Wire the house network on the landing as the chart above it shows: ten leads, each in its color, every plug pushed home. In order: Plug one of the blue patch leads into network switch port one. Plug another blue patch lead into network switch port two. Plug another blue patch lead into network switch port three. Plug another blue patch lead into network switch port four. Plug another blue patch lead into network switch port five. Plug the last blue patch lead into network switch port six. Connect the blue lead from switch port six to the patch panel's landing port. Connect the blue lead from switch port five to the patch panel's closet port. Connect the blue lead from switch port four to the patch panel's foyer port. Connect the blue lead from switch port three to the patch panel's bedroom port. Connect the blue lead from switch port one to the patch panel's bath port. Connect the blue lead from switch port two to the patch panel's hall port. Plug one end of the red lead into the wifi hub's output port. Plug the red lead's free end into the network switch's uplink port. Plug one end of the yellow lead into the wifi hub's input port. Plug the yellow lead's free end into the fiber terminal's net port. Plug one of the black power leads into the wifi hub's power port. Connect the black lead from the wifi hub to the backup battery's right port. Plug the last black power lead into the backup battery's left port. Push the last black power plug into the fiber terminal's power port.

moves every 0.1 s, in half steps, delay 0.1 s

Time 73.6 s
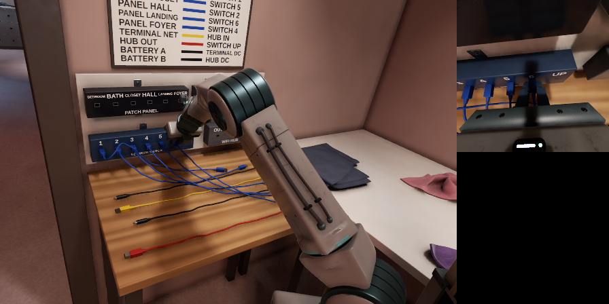C527 R465613484466573559587500550014e509538372

hold
R497500503502500501500
R497500501504500501500
hold
R498500499
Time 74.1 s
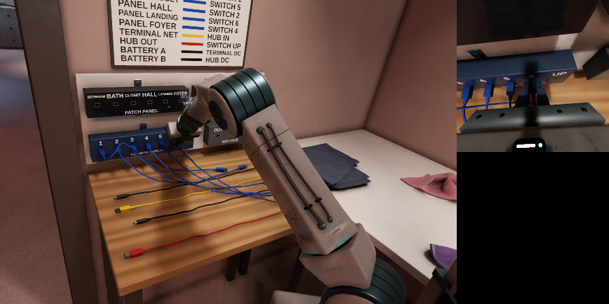C527 R465613484466572560587500550014e510537372

hold
hold
R498500499499500502510
hold
hold
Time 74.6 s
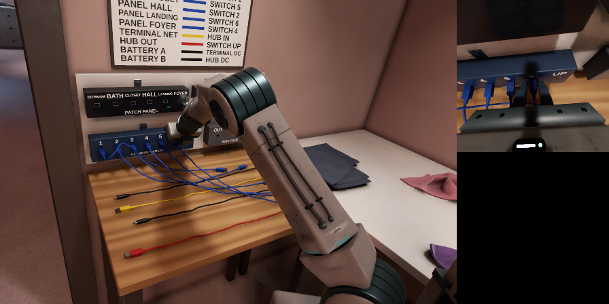C527 R465613484465572560587501550024e510537372

hold
R504490493
R511476479
R515462455502500501500
R512458426504500501500
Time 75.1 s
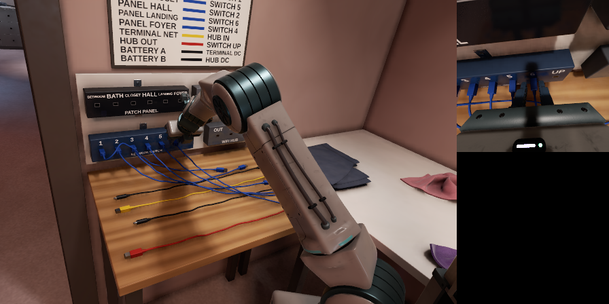C527 R466610481465572560587501550024e511535370

R497468402
R482484384
R469498378
R468502375
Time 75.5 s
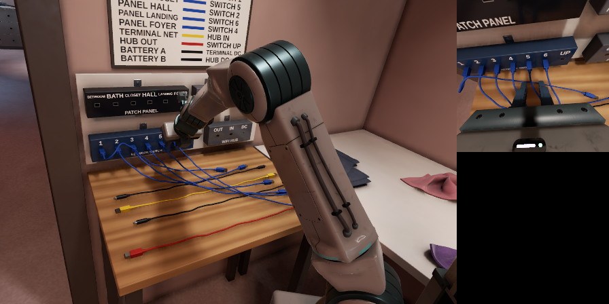C527 R465605460464571561587501550024e517524355

R468502375
R468502375
R463502384
R459502404e471518399
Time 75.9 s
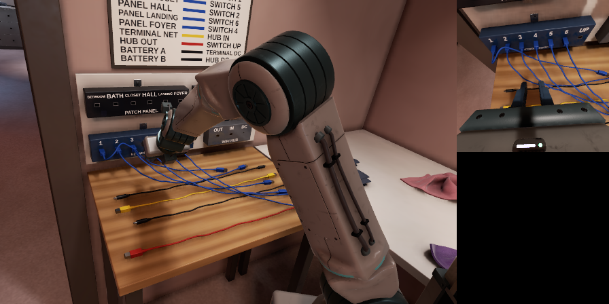C527 R458605434464571561586501550024e517519334

R453502438
R449504476
R448506510
R450506530
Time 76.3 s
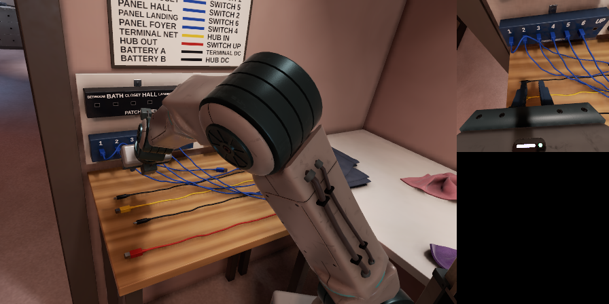C527 R449606423464571561587501550024e510524319

R454506535
R457504538
R457504538
R458504537
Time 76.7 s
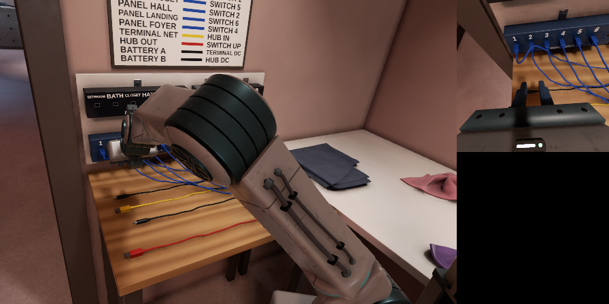C527 R439607431465571561587500550024e501531323

R458502537
R456502536
R456504538
R457504538
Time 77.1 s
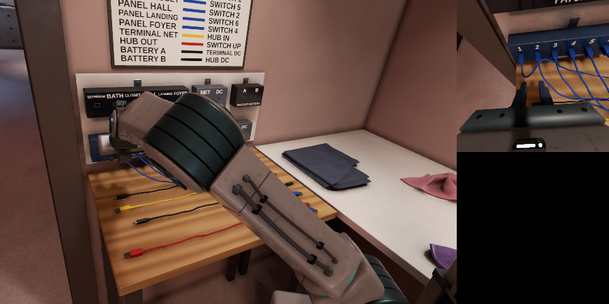C527 R430608438465571561587500550024e494539329

R457504538
R457504538
R458504537
R458502537
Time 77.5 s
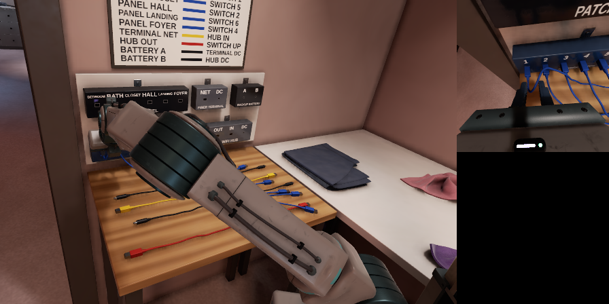C527 R421608447465571561587500550024e488547336

R464502530
R477502520
R489500509
hold
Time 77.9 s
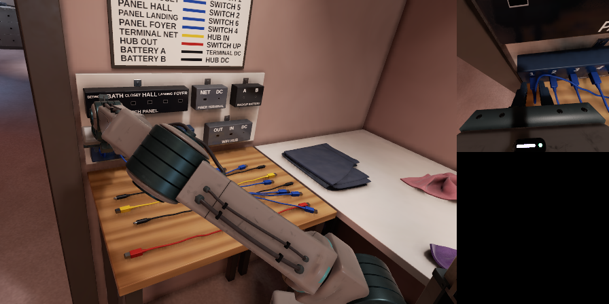C527 R414609452465571561587500550024e484555343

hold
hold
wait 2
R500508506
R498514512e496514507
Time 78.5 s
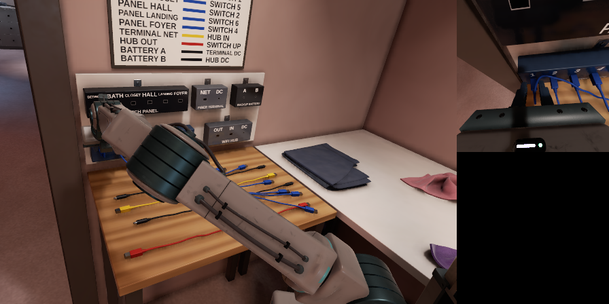C527 R414609452465571561587500550024e484555344

R499518510e492516504
R499514504e496510501
R500510500502500501500
R500512500
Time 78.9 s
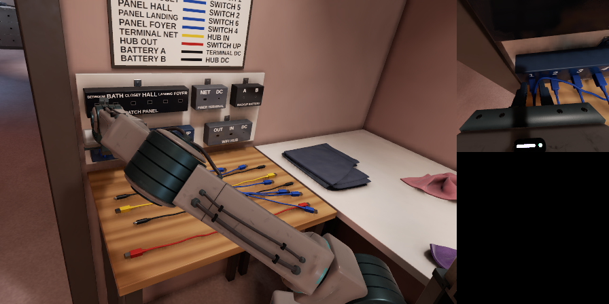C527 R414612454465571561587500550024e483558345

R500508500
hold
R502500501
R500502500500500500476
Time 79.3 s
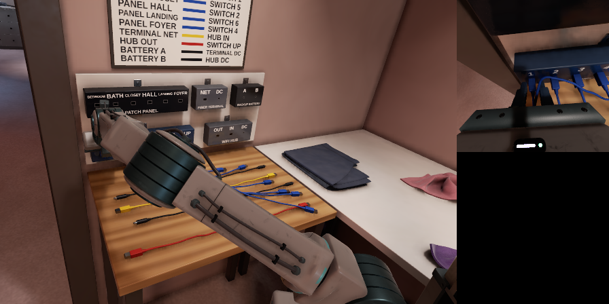C527 R414613454465570562587500550024e483558344

hold
hold
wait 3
R499500504
R496500507
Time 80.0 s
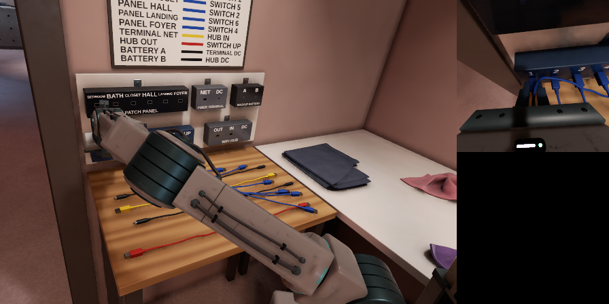C527 R414614453464570562587500550014e483558344

R494500511
R493500515
R489502520
R486502523
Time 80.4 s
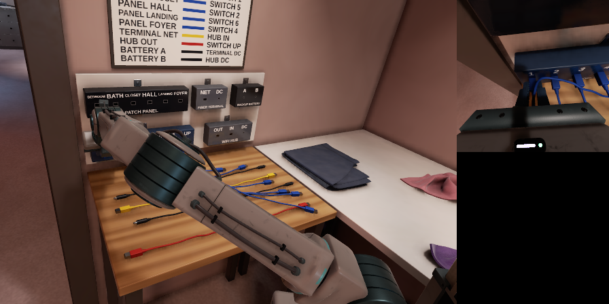C527 R414613453465571561587500550014e482559345

R485502527
R499502504501500503500 B500500500
hold
hold
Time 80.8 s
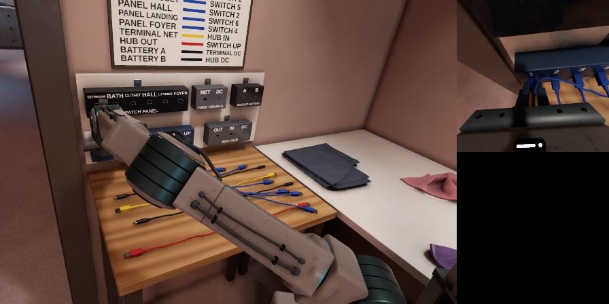C527 R414613453465572560587500550014e483559346

hold
hold
R498502506503500499500
R500500500500500500500
